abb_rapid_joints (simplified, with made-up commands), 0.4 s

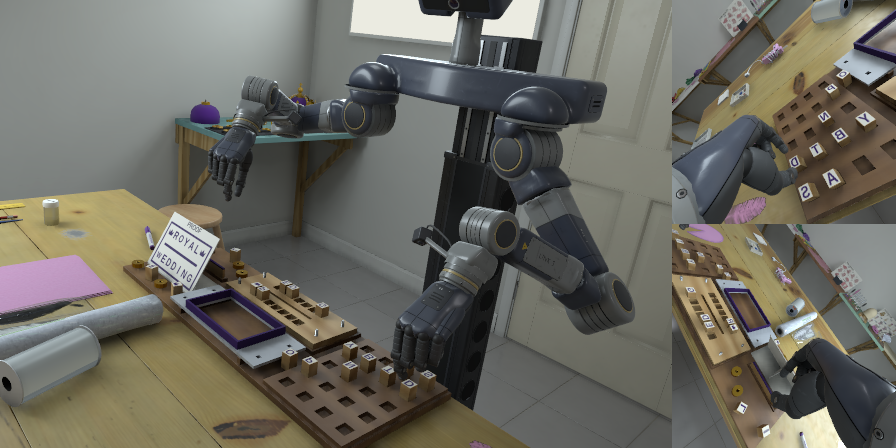R joints 84 79 -75 120 83 -71 5, 413 -265 184, 3 -2 -100, 88 48 1, 13, tips 15 27 124, 15 67 126, 7 43 74, -10 40 66, -22 39 60. L joints 82 42 -78 115 36 -81 16, 449 301 70, 0 0 -100, -100 -1 0, 13, tips 15 -27 124, 15 -66 125, 6 -43 74, -10 -40 66, -22 -39 60. Torso joints 487. Base. Camera 1062 742 530, -66 -69 -32, -74 66 10
T_ROB_R: MoveAbsJ [84.4,78.5,-74.8,120.4,82.5,-71.1,4.6], v10, fine, tool0;
T_ROB_R: g_MoveTo 12.8;
T_ROB_R: Set_thumb [15.1,27.2,124.3];
T_ROB_R: Set_index [14.9,66.8,125.9];
T_ROB_R: Set_middle [6.6,43.3,74.0];
T_ROB_R: Set_ring [-10.3,39.9,66.0];
T_ROB_R: Set_little [-21.6,39.2,59.6];
T_ROB_L: MoveAbsJ [82.2,42.3,-78.4,115.5,36.2,-80.5,16.4], v10, fine, tool0;
T_ROB_L: g_MoveTo 13.0;
T_ROB_L: Set_thumb [15.3,-26.8,124.3];
T_ROB_L: Set_index [15.4,-66.2,125.0];
T_ROB_L: Set_middle [6.4,-43.4,74.2];
T_ROB_L: Set_ring [-10.0,-39.9,65.9];
T_ROB_L: Set_little [-21.7,-39.2,59.5];
Set_torso [487.2];
Set_base [0.0,0.0,0.0];

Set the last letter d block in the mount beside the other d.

T_ROB_R: MoveAbsJ [92.9,78.3,-74.2,115.1,80.8,-72.3,7.0], v300, fine, tool0;
T_ROB_R: g_MoveTo 12.2;
T_ROB_R: Set_thumb [15.3,27.6,124.3];
T_ROB_R: Set_index [14.7,66.6,125.9];
T_ROB_R: Set_middle [6.7,42.8,73.7];
T_ROB_R: Set_ring [-10.3,39.9,65.9];
T_ROB_R: Set_little [-21.3,39.2,59.7];
T_ROB_L: MoveAbsJ [82.2,42.2,-78.5,115.4,36.1,-80.4,16.3], v10, fine, tool0;
T_ROB_L: g_MoveTo 12.9;
T_ROB_L: Set_thumb [15.4,-26.9,124.3];
T_ROB_L: Set_index [15.2,-66.6,125.0];
T_ROB_L: Set_middle [6.3,-43.1,74.8];
T_ROB_L: Set_ring [-10.0,-39.9,66.6];
T_ROB_L: Set_little [-21.1,-39.3,60.2];
Set_base [0.0,0.2,0.0];
